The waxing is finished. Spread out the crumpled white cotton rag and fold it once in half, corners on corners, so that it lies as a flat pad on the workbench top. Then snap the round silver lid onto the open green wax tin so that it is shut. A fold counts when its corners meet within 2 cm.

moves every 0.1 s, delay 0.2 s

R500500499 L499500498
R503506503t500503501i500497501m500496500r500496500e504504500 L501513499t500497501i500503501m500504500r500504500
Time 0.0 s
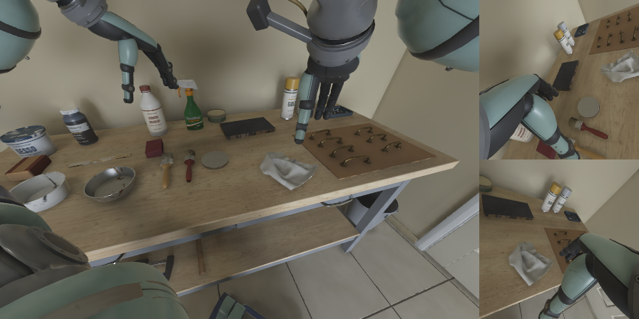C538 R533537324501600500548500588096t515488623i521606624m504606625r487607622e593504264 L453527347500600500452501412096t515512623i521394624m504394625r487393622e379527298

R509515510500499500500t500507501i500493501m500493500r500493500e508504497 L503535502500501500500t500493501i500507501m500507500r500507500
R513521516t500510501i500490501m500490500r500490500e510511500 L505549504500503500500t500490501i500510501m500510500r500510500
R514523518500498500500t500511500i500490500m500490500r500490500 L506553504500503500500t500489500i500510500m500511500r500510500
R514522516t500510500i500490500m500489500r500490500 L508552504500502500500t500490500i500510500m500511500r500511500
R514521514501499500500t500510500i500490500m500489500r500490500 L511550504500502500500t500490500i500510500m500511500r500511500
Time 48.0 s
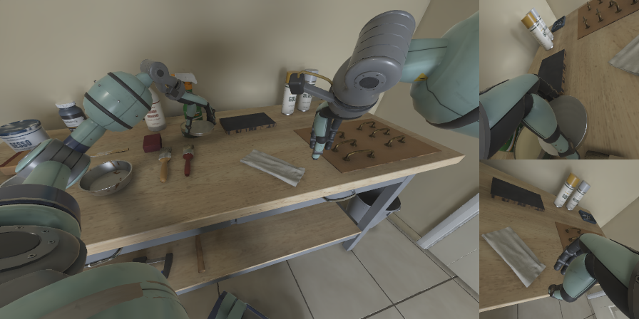C538 R545556330500600500532500595028t515525624i521568625m504568625r488568622e606515260 L467571392499600503427501432096t516512623i521399626m504399625r487404621e398560319

L477501531
L481502526501502501500
L483503522
L488503515
L494502505501499500500
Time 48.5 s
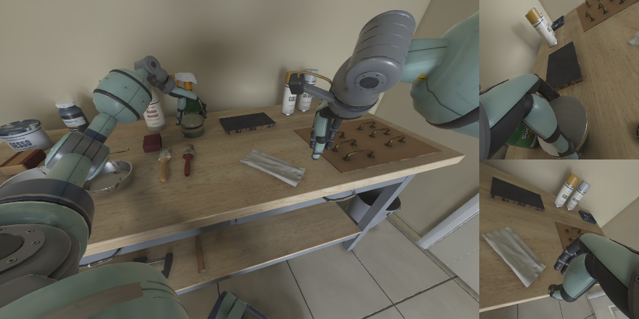C538 R545556330500600500532500595028t515525624i521568625m504568625r488568622e606515260 L454572410499600503419501441096t516512623i521399626m504399625r487404621e406559326

L498500499
hold
hold
L501504499498500499500
L502509499497500498500
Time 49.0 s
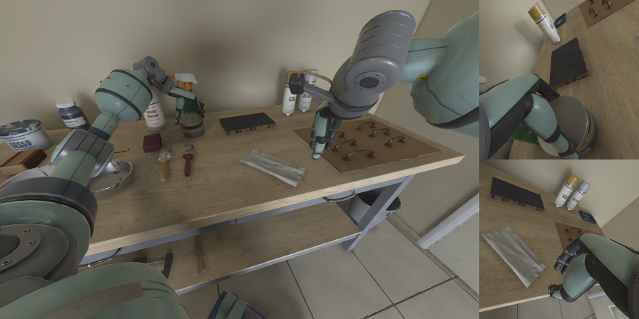C538 R545556330500600500532500595028t515525624i521568625m504568625r488568622e606515260 L451573414499600504419501441096t516512623i521399626m504399625r487404621e409558327

L502511499497500498500
L500511498
L500509498
L499507498
L499506498500500499500
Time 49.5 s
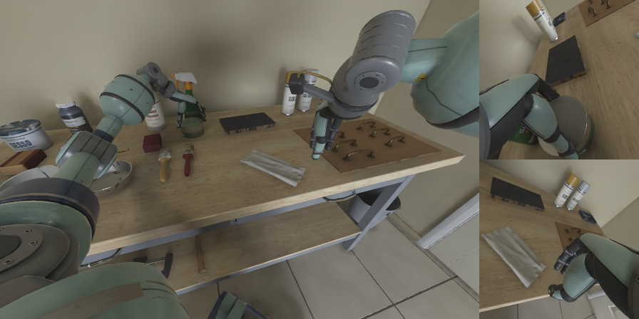C538 R545556330500600500532500595028t515525624i521568625m504568625r488568622e606515260 L452577414501600500419501441096t516512623i521399626m504399625r487404621e410559328

L499505498
hold
hold
Lt499489503i500504501
L499504498t499477505i499511503m501509501r500502500
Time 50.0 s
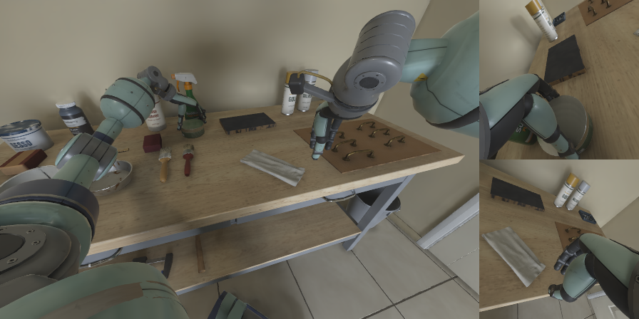C538 R545556330500600500532500595028t515525624i521568625m504568625r488568622e606515260 L452579415502600500419501441096t515513623i521399626m504399625r487404621e409561328

L499507498t500462504i499519503m501514500r500503501
L499511498t501457503i499522503m501516500
L499514498t501457503r500503501
L499517499r501506500
L499520499t502455502i500521503m500514500r501505500
